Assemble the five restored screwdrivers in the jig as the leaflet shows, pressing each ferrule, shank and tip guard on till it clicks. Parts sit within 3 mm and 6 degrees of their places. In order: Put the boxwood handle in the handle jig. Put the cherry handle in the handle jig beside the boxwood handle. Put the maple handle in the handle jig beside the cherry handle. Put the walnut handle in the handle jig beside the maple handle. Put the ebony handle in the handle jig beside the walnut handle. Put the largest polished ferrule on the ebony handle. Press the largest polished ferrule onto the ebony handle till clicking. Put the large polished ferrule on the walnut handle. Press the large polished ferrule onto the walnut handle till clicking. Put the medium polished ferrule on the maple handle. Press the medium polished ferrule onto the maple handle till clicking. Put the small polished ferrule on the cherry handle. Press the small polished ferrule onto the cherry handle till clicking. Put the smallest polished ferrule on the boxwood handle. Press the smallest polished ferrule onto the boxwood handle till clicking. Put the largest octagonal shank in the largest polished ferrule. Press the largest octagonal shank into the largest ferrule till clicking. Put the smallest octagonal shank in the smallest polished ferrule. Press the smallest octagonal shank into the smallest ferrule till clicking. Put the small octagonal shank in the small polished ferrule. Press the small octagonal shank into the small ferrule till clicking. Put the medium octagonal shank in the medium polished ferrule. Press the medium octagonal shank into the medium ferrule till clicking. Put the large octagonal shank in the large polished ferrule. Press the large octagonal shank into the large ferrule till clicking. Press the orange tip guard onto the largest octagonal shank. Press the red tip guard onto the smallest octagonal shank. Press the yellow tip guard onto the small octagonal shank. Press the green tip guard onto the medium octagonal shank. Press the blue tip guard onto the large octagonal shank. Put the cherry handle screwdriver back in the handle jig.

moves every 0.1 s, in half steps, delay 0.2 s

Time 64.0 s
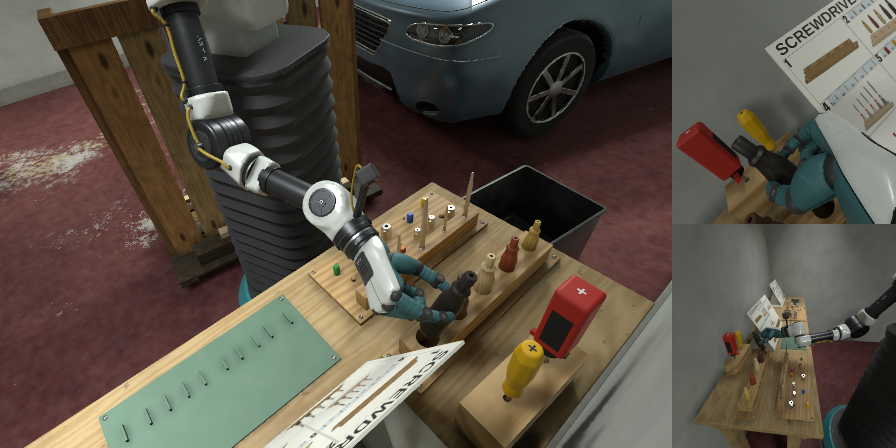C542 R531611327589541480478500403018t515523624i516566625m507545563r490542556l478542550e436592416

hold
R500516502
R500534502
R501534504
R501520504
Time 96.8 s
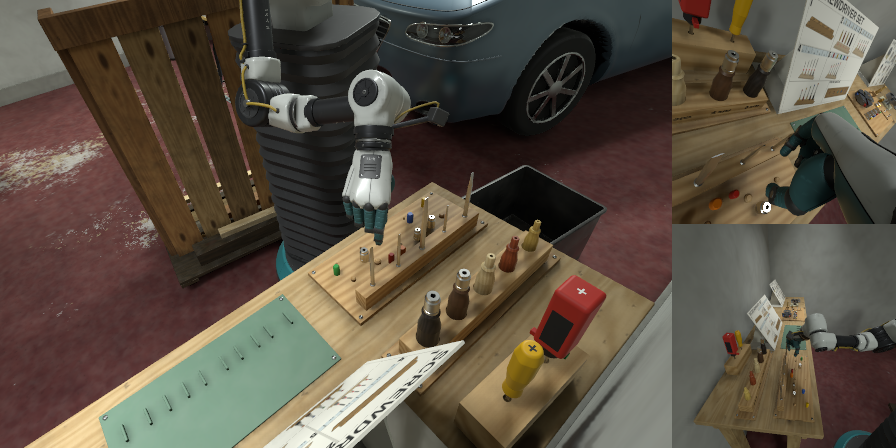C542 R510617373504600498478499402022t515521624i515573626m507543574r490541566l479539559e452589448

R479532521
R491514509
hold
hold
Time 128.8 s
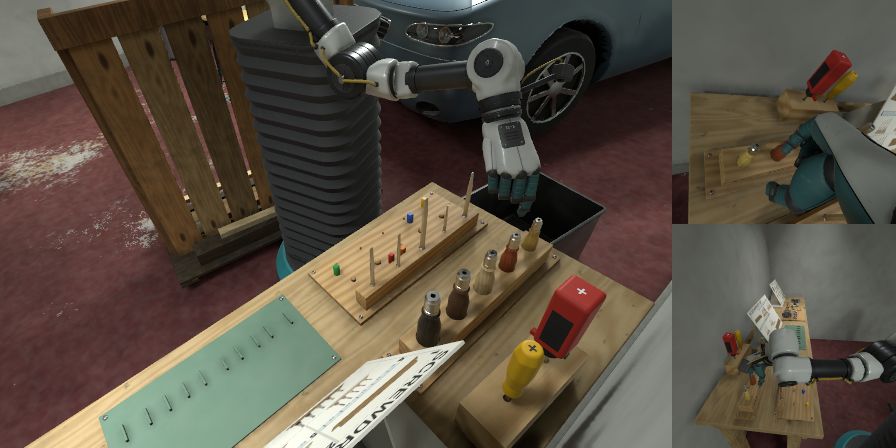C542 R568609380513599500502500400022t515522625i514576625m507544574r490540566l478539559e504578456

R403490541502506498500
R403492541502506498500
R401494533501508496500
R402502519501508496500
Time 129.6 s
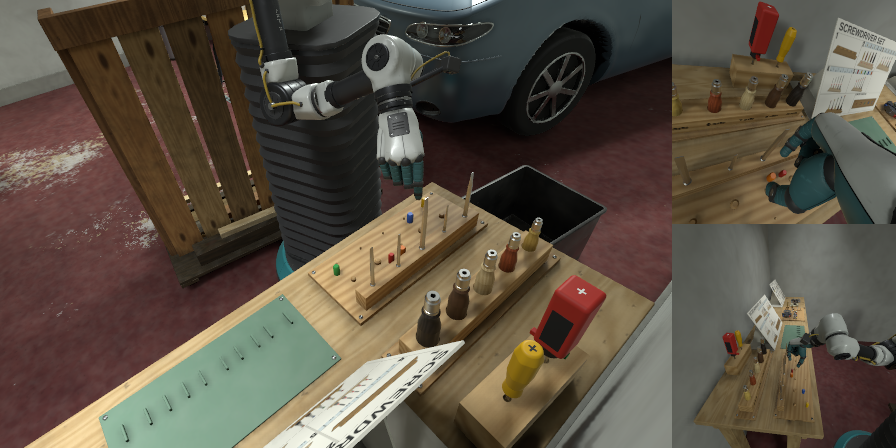C542 R528608389519598498492500400021t515522625i515572626m507544574r490540566l478539559e464595460

R506526453500502498500
R511512476
R505500493
hold
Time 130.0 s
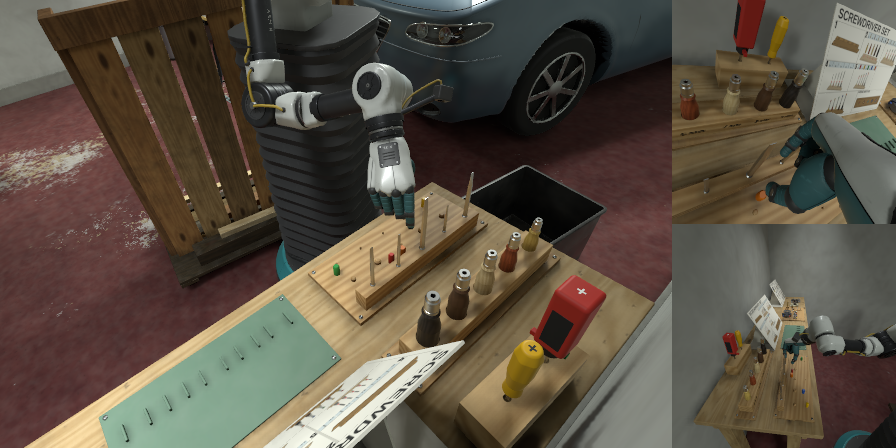C542 R526614378521598498491500400021t515522625i515572626m507544574r490540566l478539559e457591452

hold
hold
R516506500t500506500i500494500
R530518500
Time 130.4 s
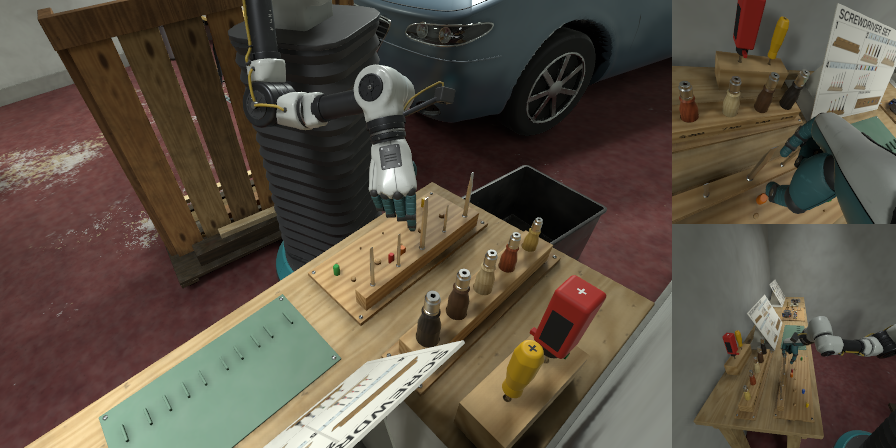C542 R526614377521598498491500400021t515522625i515572626m507544574r490540566l478539559e457591451

R528526500t500506500i500494500
R516528502t500506500i501494500
R508518501t500505500i501494500
R502508502t500506500i501494500
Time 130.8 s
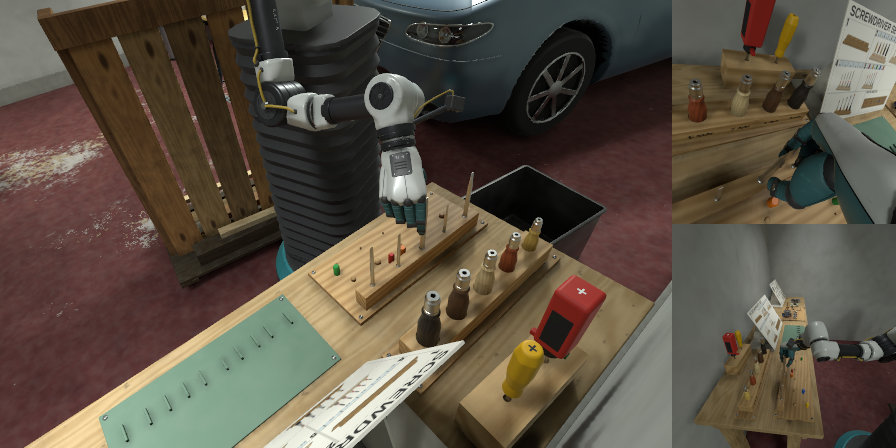C542 R530619377521598498491500400011t515528625i515566626m507544574r490540566l478539559e462592454

Rt500506500i501494500
R498498502t499506500i500494500
Rt499506500i500494500
Rt500504499i500496499
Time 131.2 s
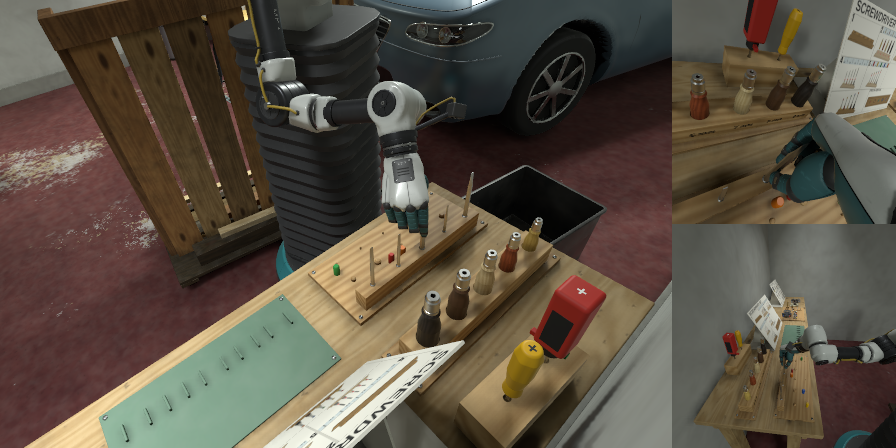C542 R531621377521598498491500400000t515535625i516558626m507544574r490540566l478539559e464593455

Rt501508497i501492497m500500499r500500499l500500499
R500494502t502513495i502487495m500500497r500500497l501500497
R500476502t502514494i503486494
R500452502t502515495i503485495m500500497r500500497l501501497
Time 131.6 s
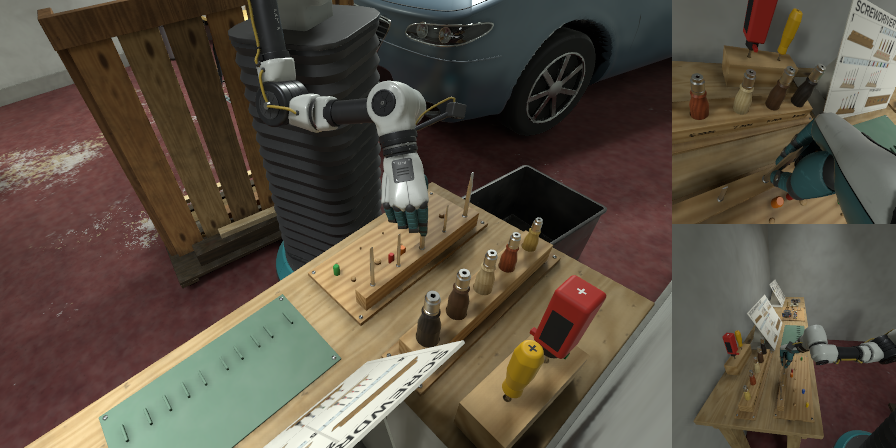C542 R531621377521598498491500400000t515537625i516556626m507544573r490540565l478539559e463592455

R500440502m500500497r500500497
R500438500m500500497l500500498
R499438490m500500497r500500497l500500498
R499438474
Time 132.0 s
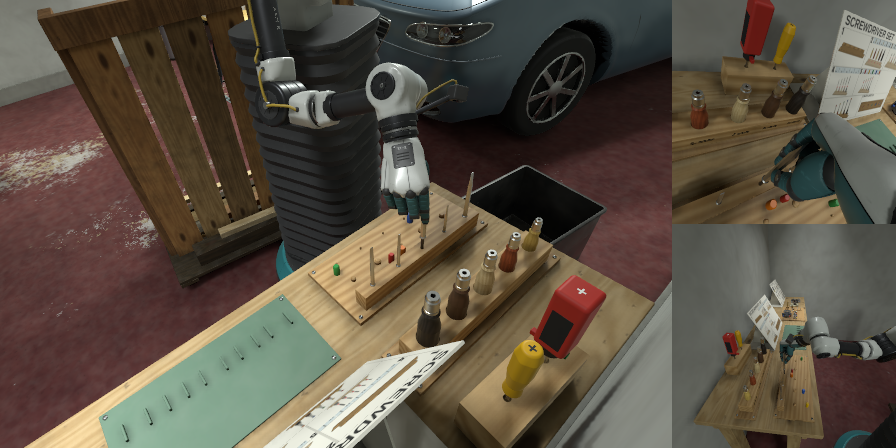C542 R531612377521598498491500400000t515537625i517556626m507544569r490540561l479540555e464591452

R495440448i501485494m500500497r500501497l500501498
R492442422
R490440409
R492440408t503515495m500501498r499501499l500501499
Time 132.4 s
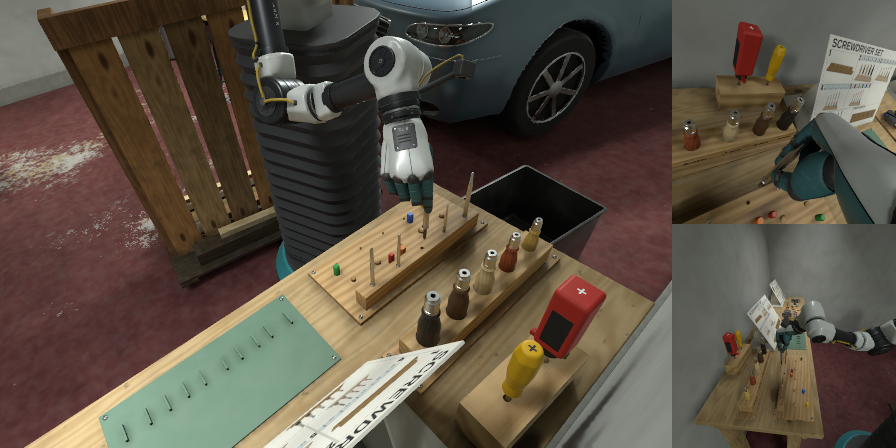C542 R530600369521598498491500400000t514537625i516556626m507544565r491541558l479540553e465587444

R492440408
R490442409
R490442409i502486495r500501499l500501499
R490442412
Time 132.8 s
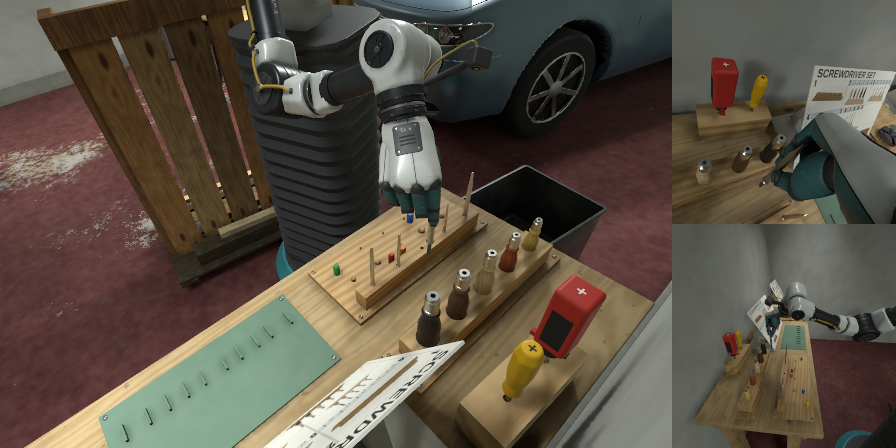C542 R528589348521598499491501400000t515537625i516556626m507545563r490542557l478541552e469575430

R491452429498500500500
R493464448
R497480474
R499490494
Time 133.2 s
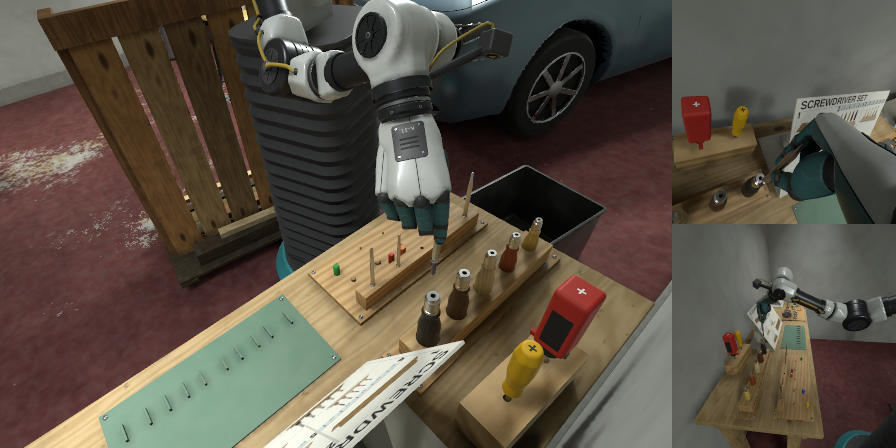C542 R526579331521598499491501400000t515537625i516556626m507545563r490542556l478542551e477562421

hold
hold
R500506502
R500518500
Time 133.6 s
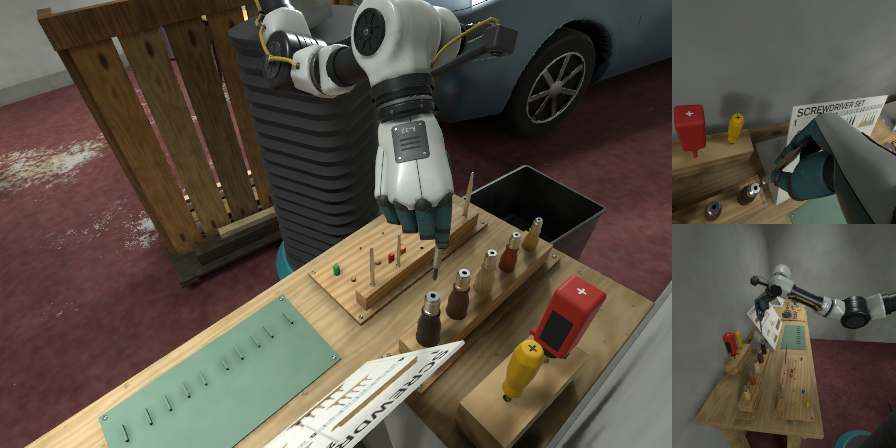C542 R526578328521598498491500400000t515537625i516556626m507545563r490542556l478542551e479558420

R498526500
R498524502
R498516502
R501508504
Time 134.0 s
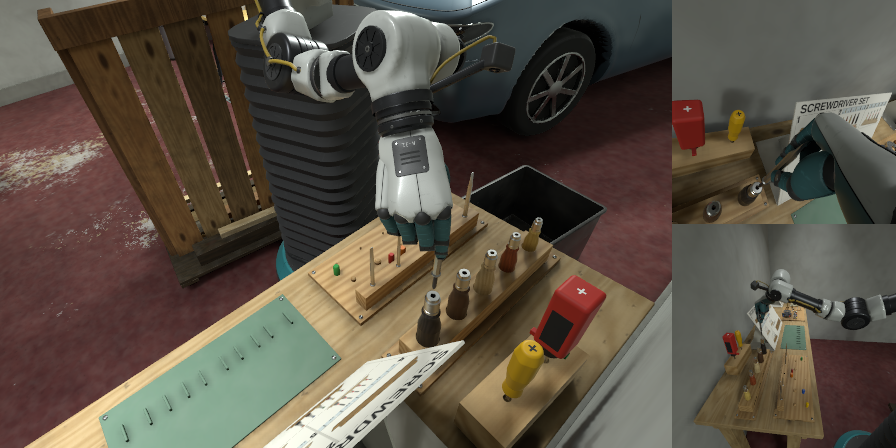C542 R526582328521598498491500400000t515537625i516556626m507545563r490542556l478542551e479559420

R499504504
R499502504
R498502502
R498504502
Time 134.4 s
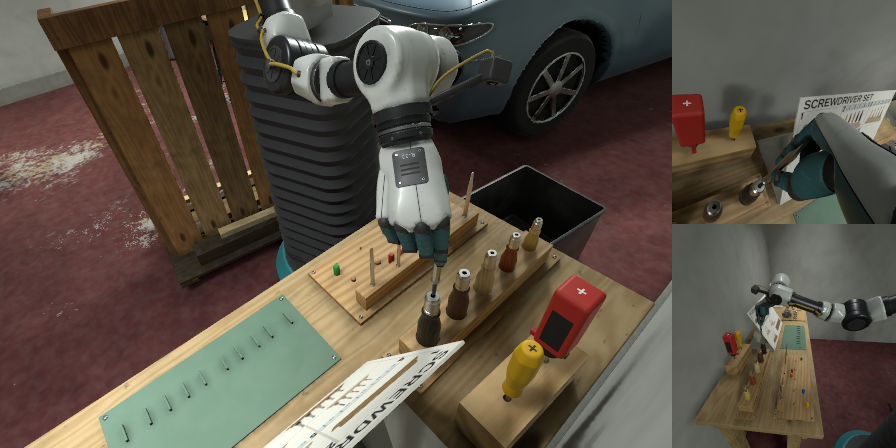C542 R526585328521598498491500400000t515537625i516556626m507545563r490542556l478542551e479561421

hold
R499498504
hold
hold
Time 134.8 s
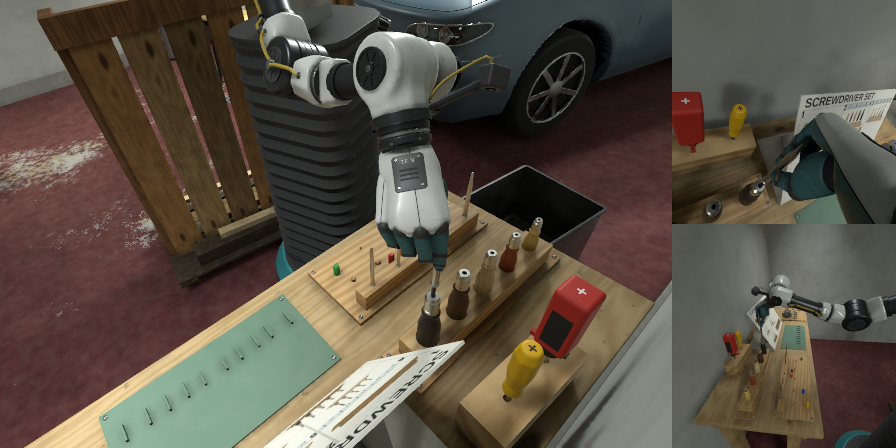C542 R526586327521598498491500400000t515537625i516556626m507545563r490542556l478542551e479561421

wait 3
R499494504
hold
R499494504
hold
hold
R499508506
R499522508
R499530508
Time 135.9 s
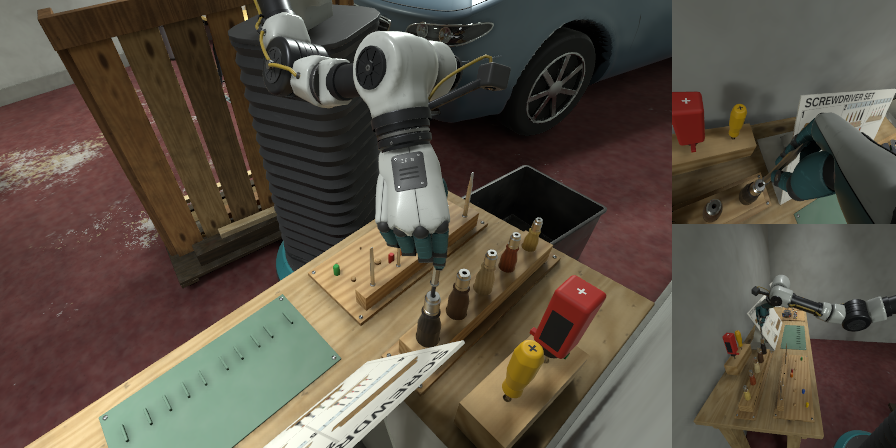C542 R526586328521598498491500400000t515537625i516556626m507545563r490542556l478542551e479561421

R499526508t504515495i503485494r500501500
R499514506
hold
hold
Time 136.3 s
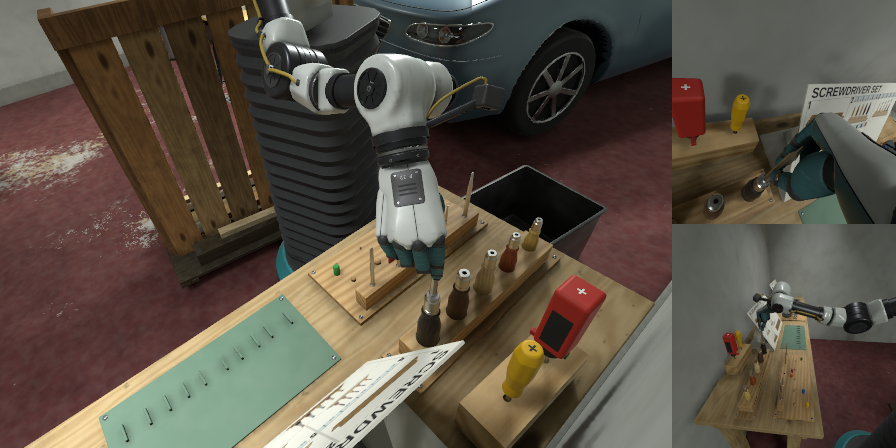C542 R526593329521598498491500400000t515537625i516555626m507545563r490543556l478542551e478564423

hold
R499496504t502511497i501489496
Rt501504499i500496499
R499494504t500499500i500501500
Rt500497500i500503500
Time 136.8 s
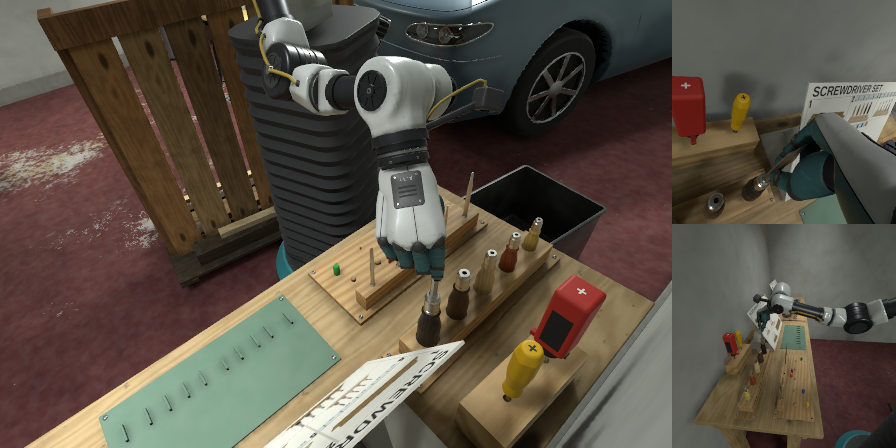C542 R526593329521598498491500400000t516536625i517556626m507545563r490543556l478542551e477564423

Rt500495500i500505500
Rt500491499i499510499m500500502r500498503l500498503
Rt500494499i499507499m500499507r500497504l501497505
Rm500499505r500498507l500499503
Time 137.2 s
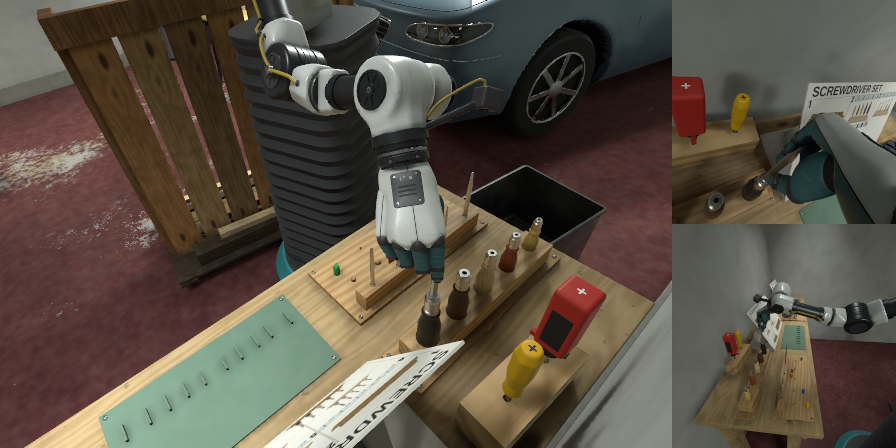C542 R526593329521598498491500400005t515532625i517560626m507545563r490543556l478542551e477564423

R498494502i499501500m500498505l501499505
R498480502i499500500m500499504r500500504
R499462504l501499504
R501446504t500501500m499500502r500500502l500500502
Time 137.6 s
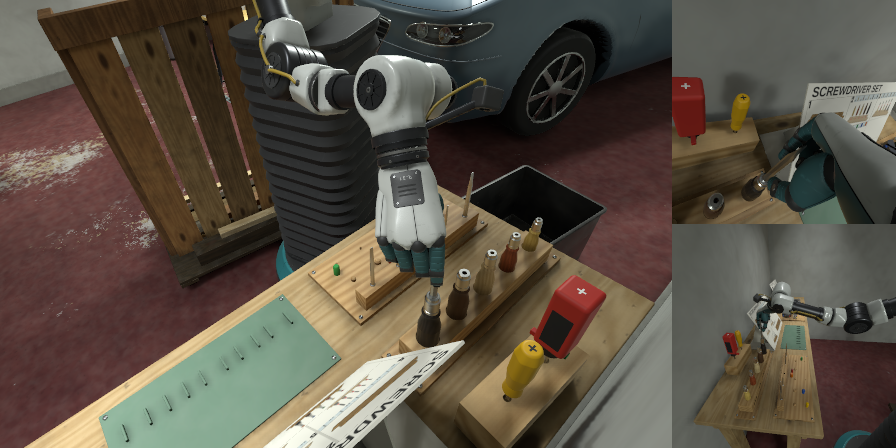C542 R526593329521598498491500400012t515528624i515566625m507543570r490540563l479539557e477564423

R501444504m499501502
R505454507
R511470511
R522484515
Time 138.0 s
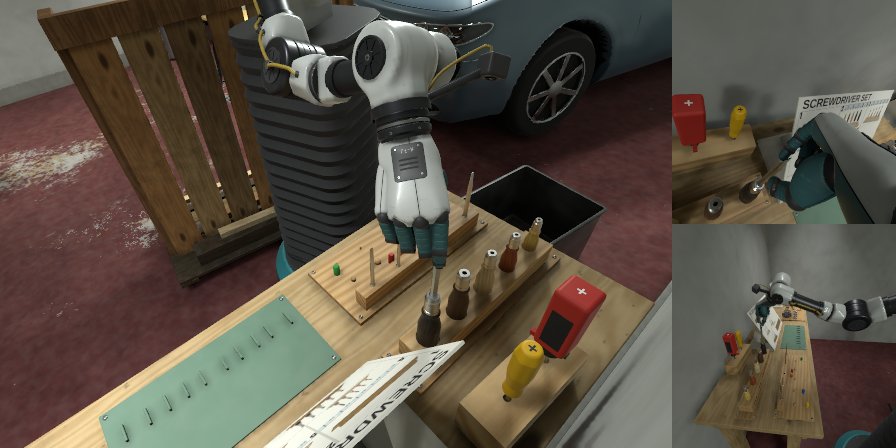C542 R526583329521598498491500400011t516528624i515566625m506543573r490540566l479539560e478561421

R527494519
R518504514
R507510507
R499514504
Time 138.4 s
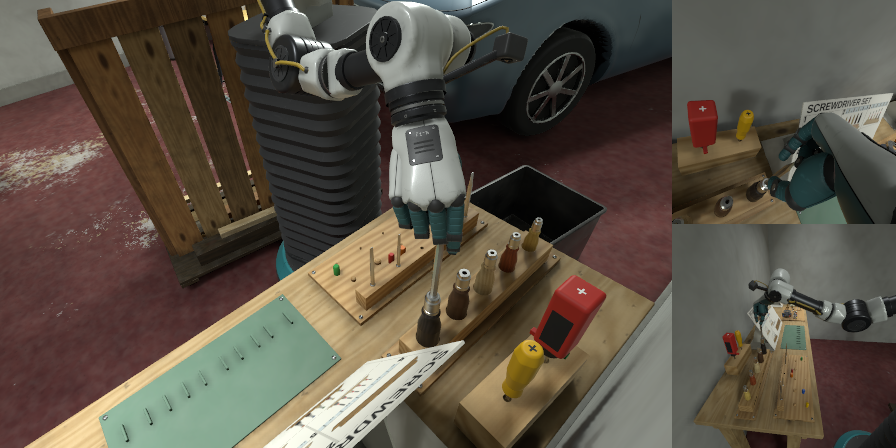C542 R530581331521598498491500400011t516528624i515566625m506543574r490540566l479539560e482561422

R497516504m500500501
R499520504
R498524502m500501503
R501524504m500501504
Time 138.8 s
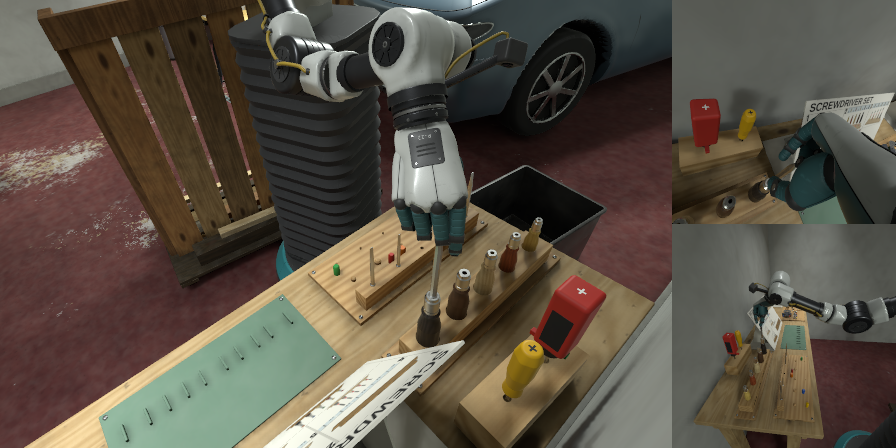C542 R530582331521598497491499400011t516528624i515566625m506543572r490540566l479539560e482562422

hold
Rm500501505
hold
Rm500501506
R503510508504498499500t500496500i500504500
R506488513504496499500m499501507
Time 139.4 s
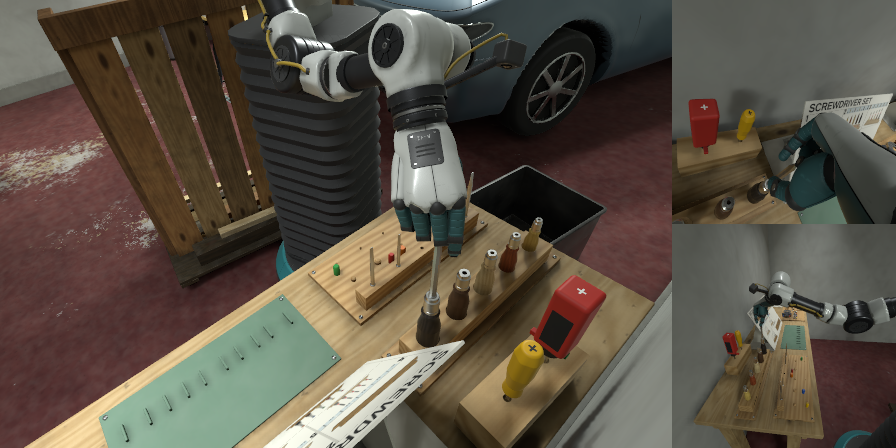C542 R530582331520598496491498400011t516528624i515566625m507543571r490540566l479539560e482562423

R514480526504490499500m499501506
R522486547502480500500
R525504567500472500500m500500499
R522520578500468500500
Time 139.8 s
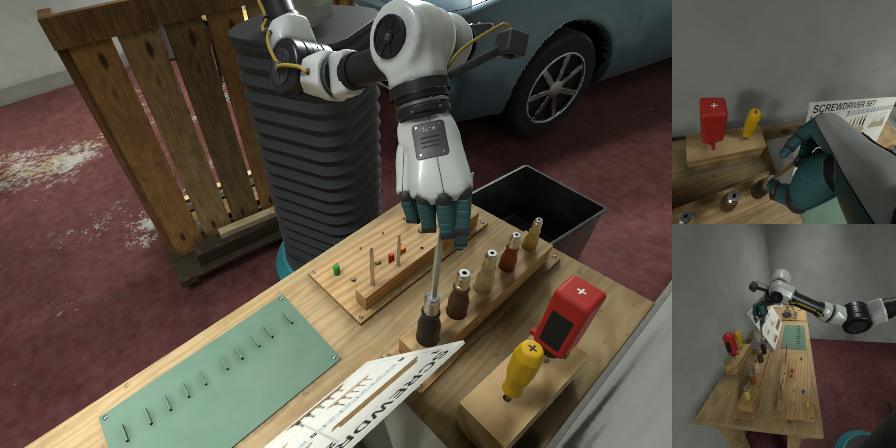C542 R533580334520598499496500400017t515525624i515570625m506544578r490540566l479539560e482562423

R515534581500466500500m500499498
R510544579502466498500m500500498
R506552578502466498500m500500498
R506556580500466500500
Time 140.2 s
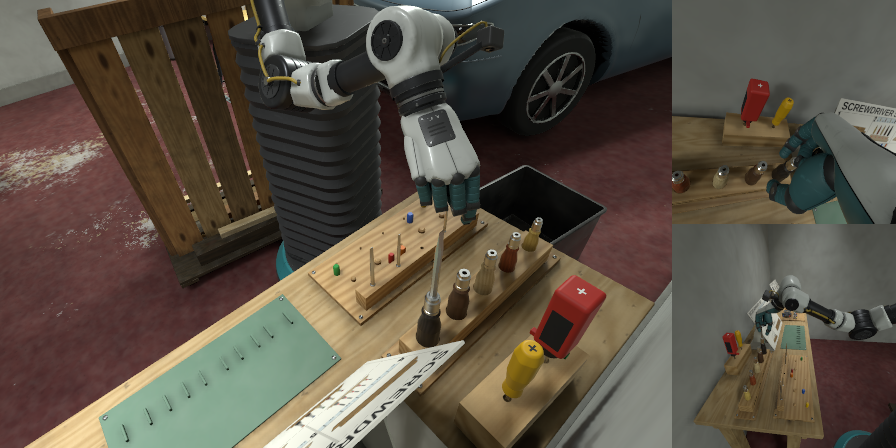C542 R537586350520598503519499402017t515524624i515570625m506544576r490540566l479539560e474571427

R508558580500466500500
R508560580502466500500
R506562578502466500500
R506562574502468498500
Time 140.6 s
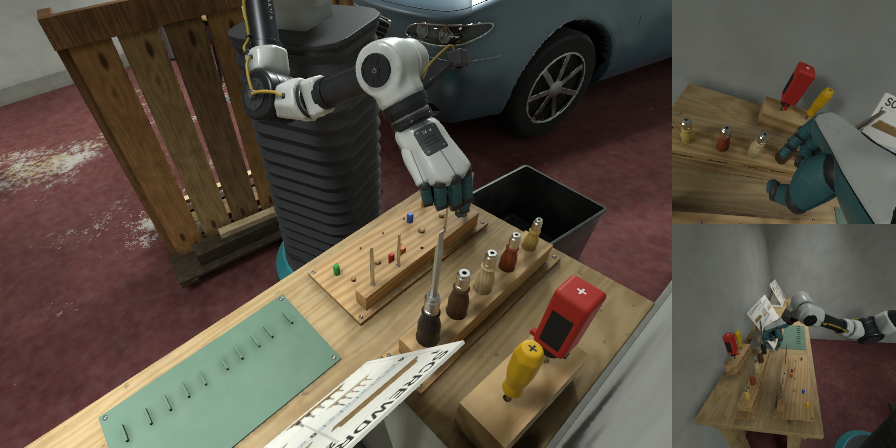C542 R539598367518598508542499409017t515524624i515570625m506544575r490540566l479539560e463579434

R505556566500474498500
R503544550500480500500
R502528534500486500500
hold
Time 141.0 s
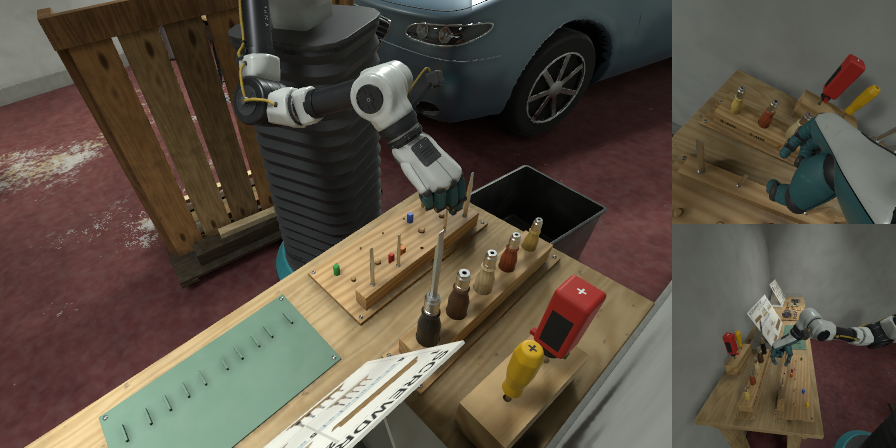C542 R540611381517598512560499420017t515524624i515570625m506544575r490540566l479539560e455585442

hold
hold
hold
hold
R502498502
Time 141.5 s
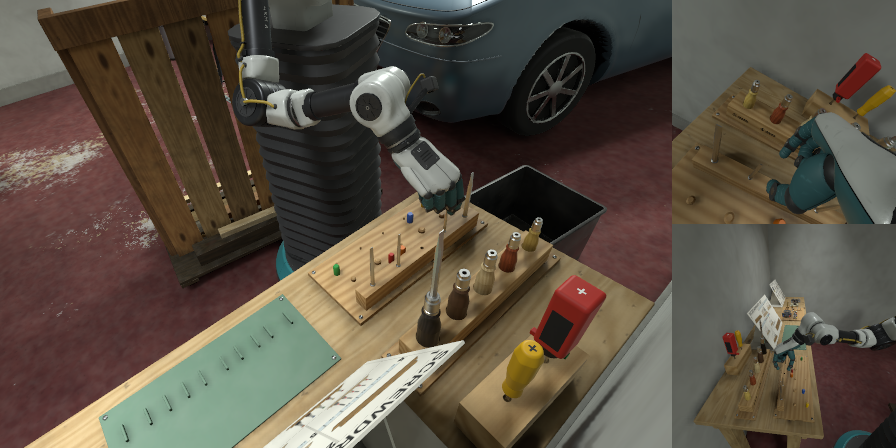C542 R540614384516598513564499423017t515524624i515570625m506544575r490540566l479539560e454587444

hold
hold
hold
R511506511t500504500i500496500
R523516519
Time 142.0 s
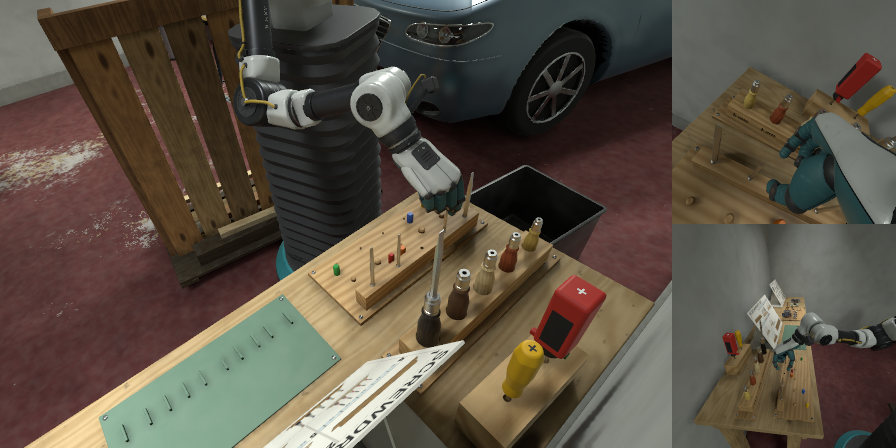C542 R540614384516598513564499423017t515524624i515570625m506544575r490540566l479539560e454587444

R523526519t500504500i500496500
R516528512t500503500i500496500
R507520507t500503500i500496500
R500508502500498500500t499503500i500496500
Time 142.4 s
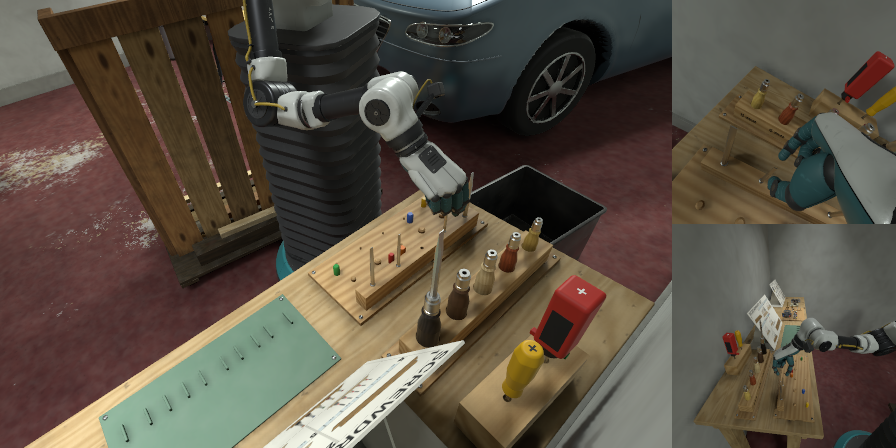C542 R544619386516598513564499423011t516529624i515566625m506544575r490540566l479539560e459589448

Rt499503500i500495500
Rt499503500i500495500
Rt500504500i500495500
Rt500504500i500495500
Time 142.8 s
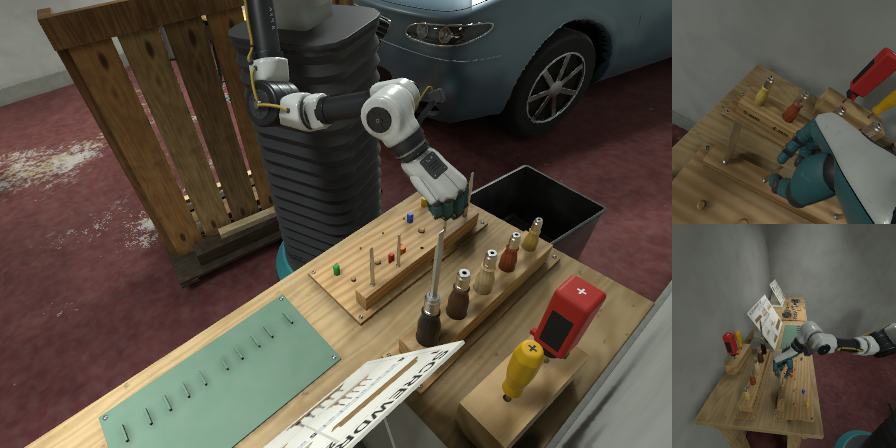C542 R544621387516598513564500424004t515532624i516560626m506544575r490540566l479539560e460590449

Rt500504500i500495500
Rt500504500i501495500
Rt500504500i501495499
Rt500502500
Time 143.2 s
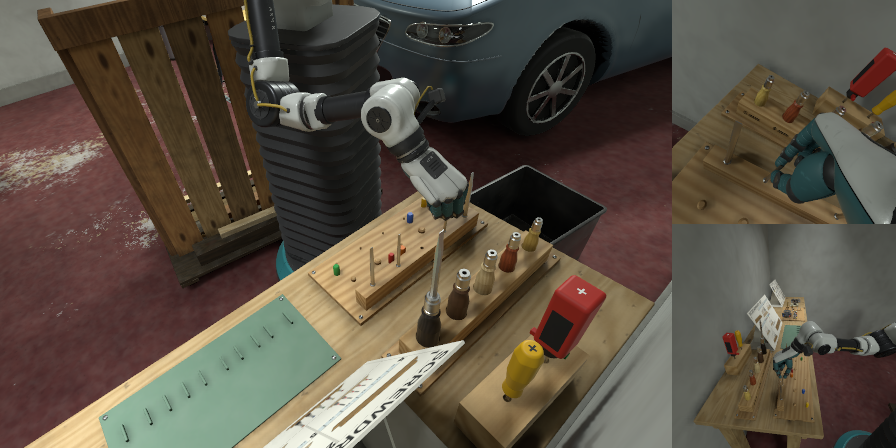C542 R544621387516598513564500424000t515537624i516554626m506544575r490540566l479539560e460590449

Rt501504498i501495498m500500499l500500499
R500494502t501507497i501492497m500500497r500500497l501500497
R500476502i501493498
R500456502m500500497r500500497l501500497
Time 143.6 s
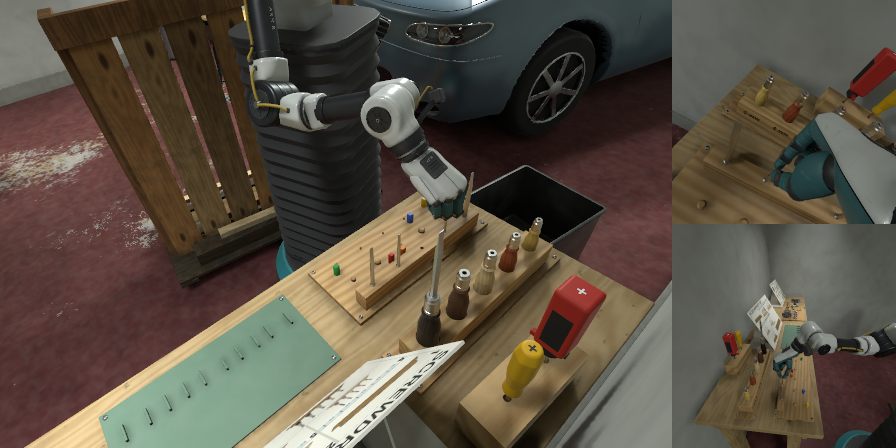C542 R544621387516598513564500424000t515538624i517552625m506544574r490540566l479539559e460590449

R500444502m500500497r500500497l500500498
R502442502m500500497r500500497l500500498
R516448498m500500497r500500497l500500498
R533452490
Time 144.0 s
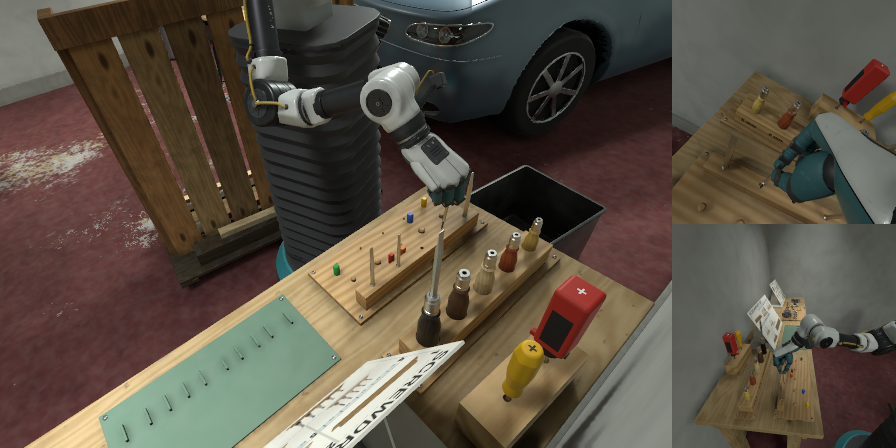C542 R544612387516598513564499423000t515538624i517552626m506544570r490540561l479539556e459589447

R556454481m500500497r500501498l500501498
R575452474
R587450470
R589450470m500501498r499501499l500501499
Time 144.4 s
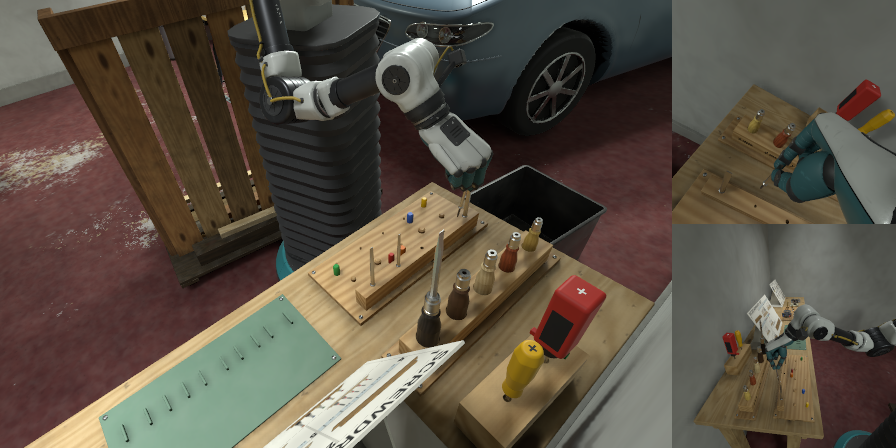C542 R553603383516598513564500424000t515538624i517552626m506544566r490541559l479540553e469586444

R589450470
R581452471
R568458477
R548470484
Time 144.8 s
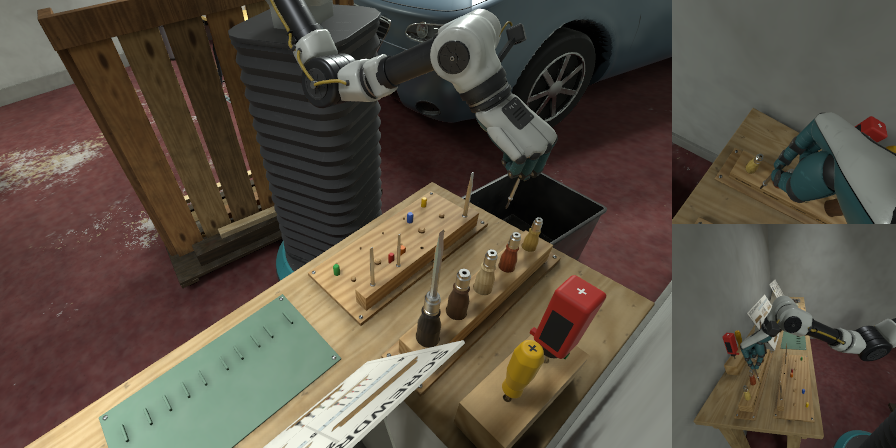C542 R571593376516598514565500424000t515538624i517552626m506545564r490542558l478541552e492576442

R525482493
hold
hold
hold
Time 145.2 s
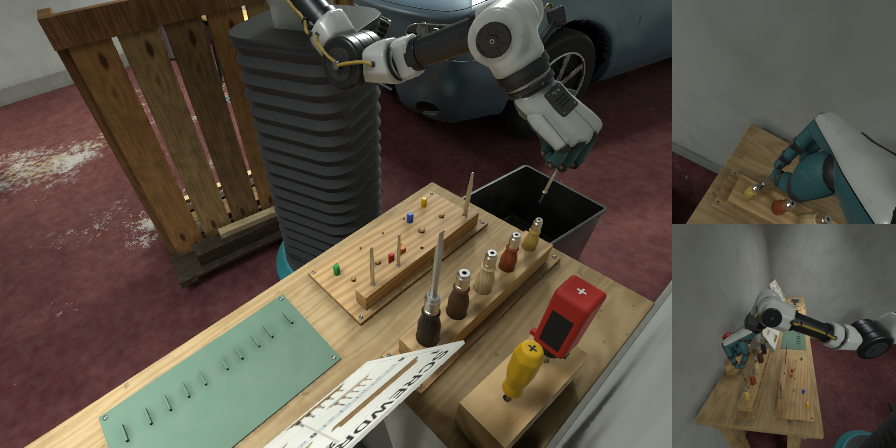C542 R580588373516598513565500424000t515538624i517552626m506545564r490542558l478541552e504566440

hold
R504508497
R507518493
R505524495
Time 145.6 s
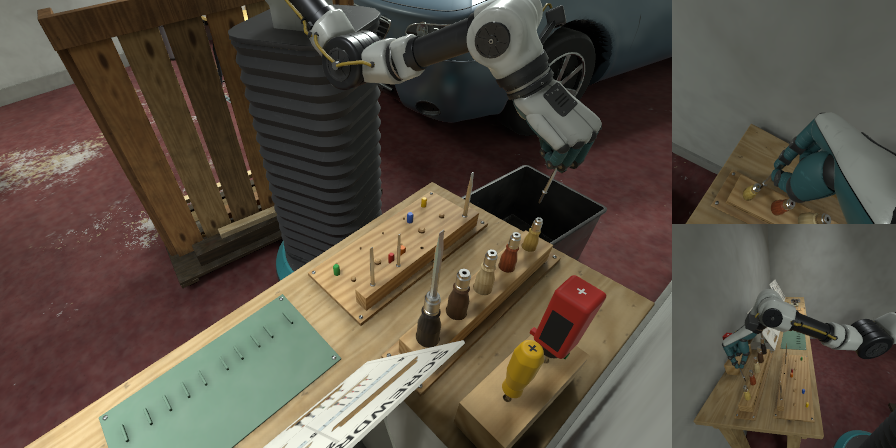C542 R580589373516598513564500424000t515538624i517552626m506545564r490542558l478541552e504567440

R502524500500502500500
R500518502
R500510502500500500500
R500504502
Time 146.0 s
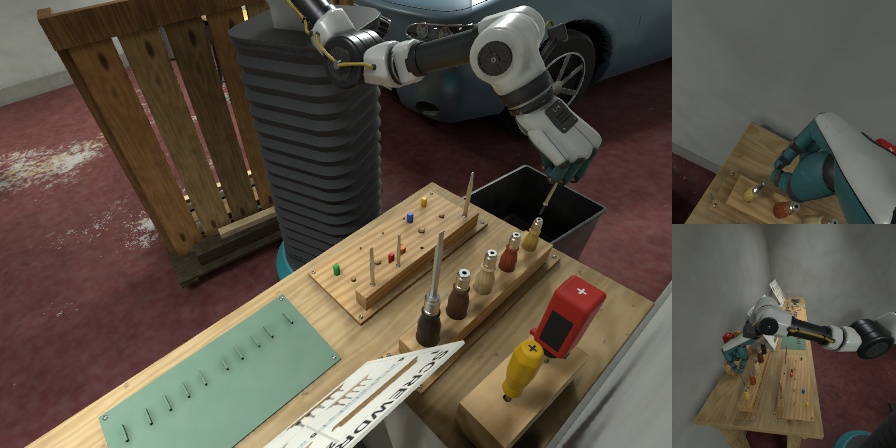C542 R581594371516598513564500423000t515538624i517552626m506545564r490542558l478541552e505566440

R498502502
R499504504
R499506504
hold
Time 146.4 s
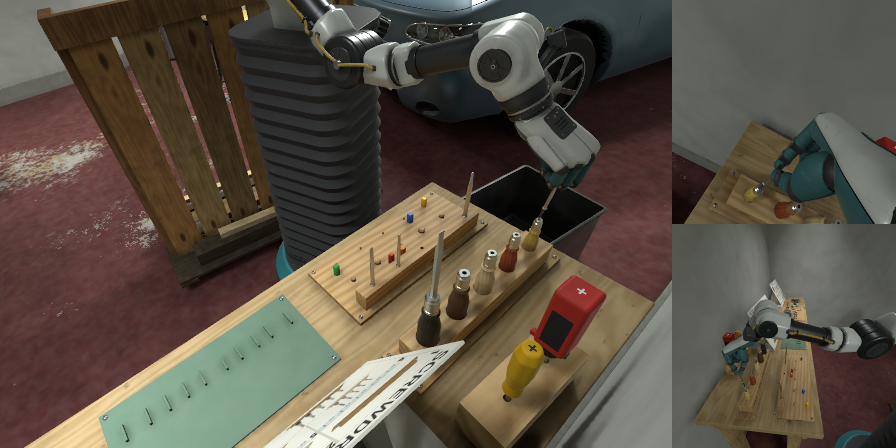C542 R581596371516598514564500423000t515538624i517552626m506545564r490542558l478541552e505566440

Rt502506498r500501500
hold
hold
hold
